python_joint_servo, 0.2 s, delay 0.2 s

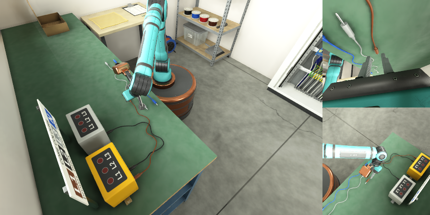R joints -67 19 86 -26 101 135, 422 594 54, 22 -55 -81, 93 38 0, 28. Camera 432 1234 695, -18 -62 -77, -96 29 -1
arm.servo_j([-1.162, 0.331, 1.503, -0.446, 1.758, 2.361])
arm.gripper.move(0.028)

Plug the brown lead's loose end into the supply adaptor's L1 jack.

arm.servo_j([-1.139, 0.319, 1.583, -0.451, 1.688, 2.371])
